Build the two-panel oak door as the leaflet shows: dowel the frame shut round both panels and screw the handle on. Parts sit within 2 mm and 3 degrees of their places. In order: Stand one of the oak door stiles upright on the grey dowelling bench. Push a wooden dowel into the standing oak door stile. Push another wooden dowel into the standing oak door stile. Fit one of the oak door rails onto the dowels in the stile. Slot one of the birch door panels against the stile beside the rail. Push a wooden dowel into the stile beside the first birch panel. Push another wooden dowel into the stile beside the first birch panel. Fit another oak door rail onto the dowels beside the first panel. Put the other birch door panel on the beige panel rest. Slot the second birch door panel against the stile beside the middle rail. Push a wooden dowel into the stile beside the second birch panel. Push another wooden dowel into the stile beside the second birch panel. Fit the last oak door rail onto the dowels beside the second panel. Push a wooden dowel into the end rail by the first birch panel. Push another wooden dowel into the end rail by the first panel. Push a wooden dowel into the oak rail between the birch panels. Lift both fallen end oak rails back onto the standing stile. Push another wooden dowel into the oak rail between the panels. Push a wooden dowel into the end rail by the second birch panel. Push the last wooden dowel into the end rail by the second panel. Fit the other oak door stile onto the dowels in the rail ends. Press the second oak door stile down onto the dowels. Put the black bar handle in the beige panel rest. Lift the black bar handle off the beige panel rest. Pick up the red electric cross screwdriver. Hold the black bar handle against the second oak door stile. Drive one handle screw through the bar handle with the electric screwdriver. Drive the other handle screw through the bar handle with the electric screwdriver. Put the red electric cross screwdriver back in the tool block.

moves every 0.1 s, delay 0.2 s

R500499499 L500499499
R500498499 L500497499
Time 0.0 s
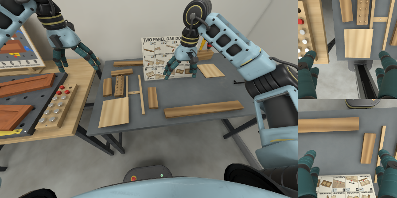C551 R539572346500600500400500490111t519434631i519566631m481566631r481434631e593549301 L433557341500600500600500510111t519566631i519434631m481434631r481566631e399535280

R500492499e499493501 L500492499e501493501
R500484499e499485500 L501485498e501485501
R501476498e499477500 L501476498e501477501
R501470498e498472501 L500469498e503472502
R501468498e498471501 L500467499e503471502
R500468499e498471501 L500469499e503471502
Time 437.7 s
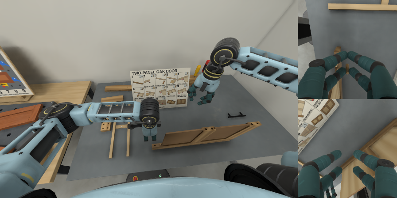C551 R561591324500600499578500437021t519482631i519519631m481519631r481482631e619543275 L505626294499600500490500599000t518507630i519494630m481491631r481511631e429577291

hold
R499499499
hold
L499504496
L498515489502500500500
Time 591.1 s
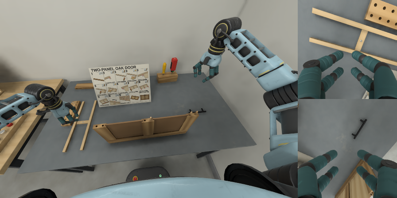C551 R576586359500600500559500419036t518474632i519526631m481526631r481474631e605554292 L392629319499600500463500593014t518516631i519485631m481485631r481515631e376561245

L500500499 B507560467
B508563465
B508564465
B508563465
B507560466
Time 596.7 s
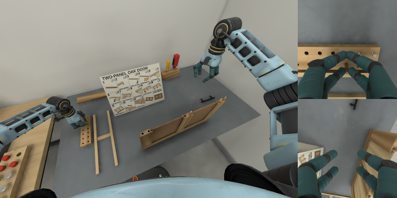C551 R576586359500600500559500419036t518474632i519526631m481526631r481474631e606554292 L393651322500600500464500593000t518504631i519493630m481490631r481509631e381569251

L562461488
L569460487m500507497
L571460487r500493497
L571461486499499499500e508500522
L571461486e512500529
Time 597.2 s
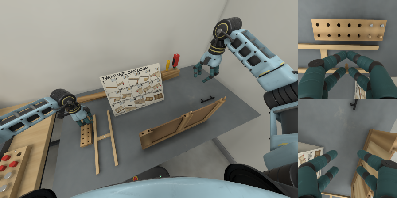C551 R576586359500600500559500419036t518474632i519526631m481526631r481474631e606554292 L414635318499600501463499593000t518506631i519493631m481489632r481509632e379566250

L571461486499499499500
L571461486
L571460486
L571460486499499500500
L571460486
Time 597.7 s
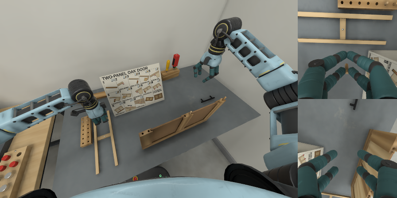C551 R576586359500600500559500419036t518474632i519526631m481526631r481474631e606554292 L443619312500600501461499592000t518506631i519493631m481489632r481509632e384566261

L571460486e542485551
L571460486500499499500e545471549
L570460486e550457546
L570461486e554457540
Re499498501 L570461486e559453533
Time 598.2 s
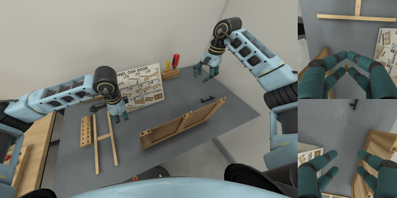C551 R576586358500600500559500419036t518474632i519526631m481526631r481474631e606554292 L473602307499600501460499592000t518506631i519493631m481489632r481509632e400563281

L570461486499499499500e562459526
L570460485e567465520
Re498502502 L567462486e563462511
L547473489e545469504
L525486493i500503498
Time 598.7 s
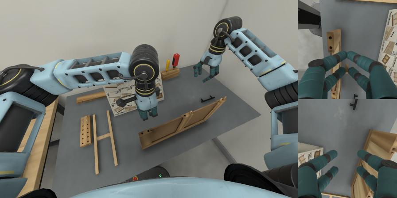C551 R576586358500600500559500419036t518474632i519526631m481526631r481474631e606554291 L503585301499600500459500591000t518506631i519493631m481489632r481509632e425545295

L507495497
hold
hold
Li500503499
hold
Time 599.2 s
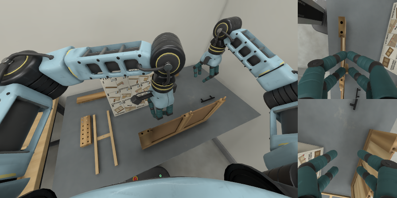C551 R576586359500600500559500419036t518474632i519526631m481526631r481474631e606554292 L512580299500600500459500591000t518505630i519492630m481489632r481509632e436537296

hold
B500499500
B502492499
B504480498
B507466496
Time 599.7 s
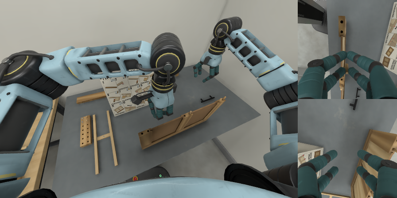C551 R576586359500600500559500419036t518474632i519526631m481526631r481474631e606554292 L512580299500600500459500591000t518505630i519492630m481489632r481509632e436537296

B509457495
B510452494
B509454494
B507461495
B505473497
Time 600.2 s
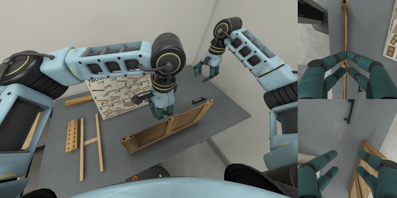C551 R576586359500600500559500419036t518474632i519526631m481526631r481474631e602554291 L512581299500600500459500591000t518505630i519492630m481489632r481509632e433537295

B503488499
hold
hold
hold
hold
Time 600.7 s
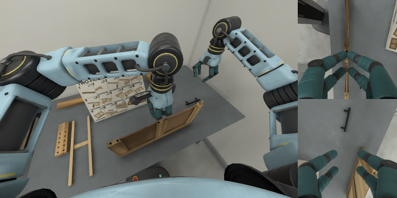C551 R575585358500600500559500419036t518474632i519526631m481526631r481474631e605554292 L511580299500600500459500591000t518505630i519492630m481489632r481509632e435537296

hold
hold
hold
hold
hold
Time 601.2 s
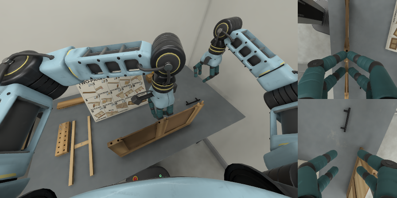C551 R576586358500600500559500419036t518474632i519526631m481526631r481474631e605554292 L512580299500600500459500591000t518505630i519492630m481489632r481509632e436537296

hold
hold
hold
hold
hold
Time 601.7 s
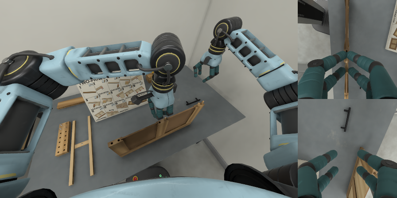C551 R576586358500600500559500419036t518474632i519526631m481526631r481474631e606554292 L512580299500600500459500591000t518505630i519492630m481489632r481509632e436537296

L503499487
L507500478
L507500478t500497499i500504499
hold
hold
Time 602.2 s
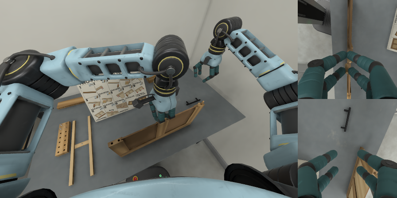C551 R576586358500600500559500419036t518474632i519526631m481526631r481474631e606554292 L513580295500600500459500591000t518505630i519492630m481489632r481509632e438537296

hold
Lt500498499
L499499499
hold
hold
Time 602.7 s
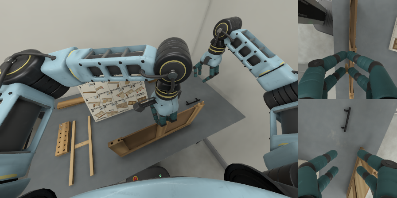C551 R576586358500600500559500419036t518474632i519526631m481526631r481474631e606554292 L514580294500600500459500591000t518505631i519492631m481489632r481509632e438537296

L499499498
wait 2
L495512504501500500500
L492524509503500500500
L490531511
L490532510503500500500i500503498
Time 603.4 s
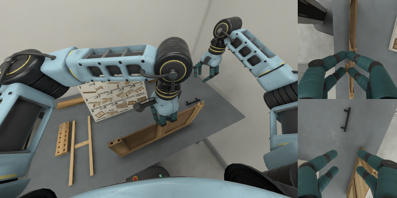C551 R576586359500600500559500419036t518474632i519526631m481526631r481474631e605554292 L513582294500600500459500591000t518505631i519492631m481489632r481509632e437538296

L493530507
L495526504502500500500
L497518500i500503499
hold
hold
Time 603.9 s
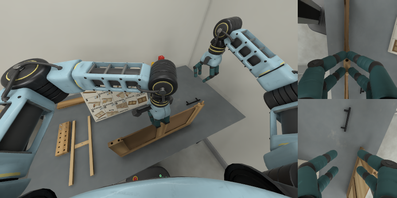C551 R576586358500600500559500419036t518474632i519526631m481526631r481474631e606554292 L511594298500600503459497591000t518505630i519492630m481489632r481509632e435542297

hold
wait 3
L499500500
hold
hold
hold
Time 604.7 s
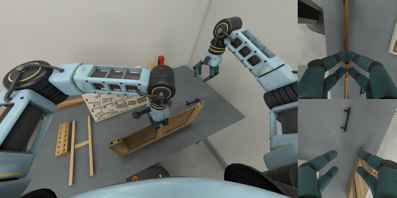C551 R576586358500600500559500419036t518474632i519526631m481526631r481474631e606554292 L510597298500600504459496591000t518505630i519492630m481489632r481509632e434543297

hold
L499500498
L500501498
L500505498
L500508498
L499507498
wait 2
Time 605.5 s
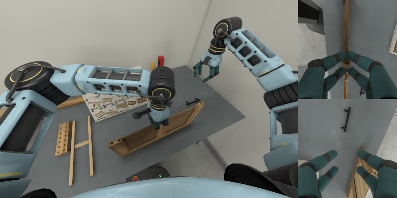C551 R576586358500600500559500419036t518474632i519526631m481526631r481474631e606554292 L511598298500600504459496591000t518505630i519492630m481489632r481509632e434544297

hold
Lt500499500i500503499m500505498r500494498
Lt500504500i500498500m500501499r500499499
Lt500509500i500494500m500497499r500504499
Lt500509501i500493501m500495500r500506500
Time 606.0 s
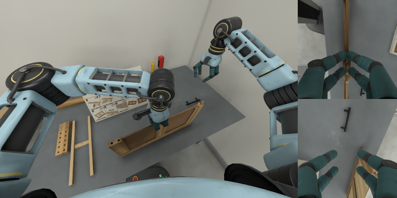C551 R576586359500600500559500419036t518474632i519526631m481526631r481474631e606554292 L511599298500600504459496591000t518505631i519492630m481490631r481509632e434544297

Lt500506501i500494501m500495500r500506500
Lt500503500m500497500r500504500
Lr500501500
hold
hold
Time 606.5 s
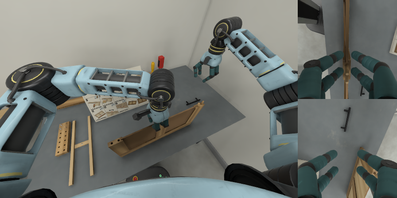C551 R576586358500600500559500419036t518474632i519526631m481526631r481474631e606554292 L511599298500600504459496591014t518516631i519485631m481484631r481516631e434544297

hold
L499496499
L499489499
L499478499
L499466499
L487470504500506500500
L465489512500516500500
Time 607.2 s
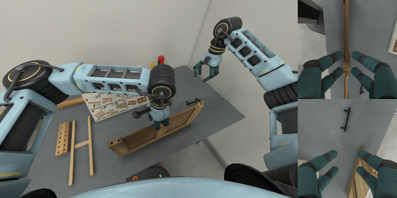C551 R576586358500600500559500419036t518474632i519526631m481526631r481474631e606554292 L511595298500600504459496591014t518516631i519485631m481484631r481515631e434543297

L444510520499526500500
L432522525499532500500
L428526526499534501500
L429526526499534501500
L430526525500534502500
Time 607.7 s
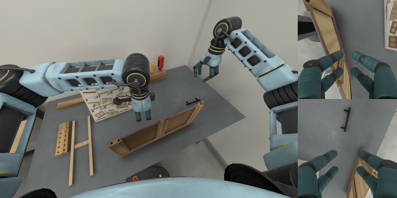C551 R576586358500600500559500419036t518474632i519526631m481526631r481474631e606554292 L490595307502600503492497600014t518516631i519485631m481484631r481515631e414546291

L430526526500534501500
L429527526500535502500
L428527526500535501500
L429526527500535501500
L429527526500534502500
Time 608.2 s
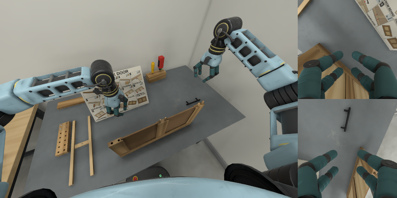C551 R576586358500600500559500419036t518474632i519526631m481526631r481474631e606554292 L464605317502600501537498593014t518516631i519485631m481484631r481515631e397551281

L429526526501534502500
L429527526501534502500
L429526527501534501500
L429527527500534501500
L441522522501528502500
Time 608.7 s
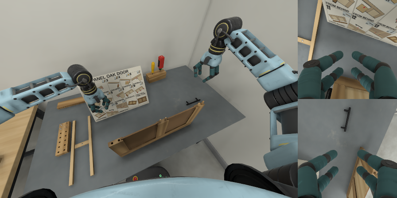C551 R576586358500600500559500419036t518474632i519526631m481526631r481474631e606554292 L435616329501600500577499563014t518516631i519485631m481484631r481515631e387555269

L463513513501518502500
hold
hold
L500500499
hold
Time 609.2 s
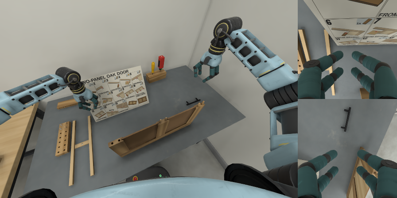C551 R576586358500600500559500419036t518474632i519526631m481526631r481474631e606554292 L417623336500600500593500537014t518516631i519485631m481484631r481515631e386557266

hold
hold
L501500499
hold
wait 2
B500501500
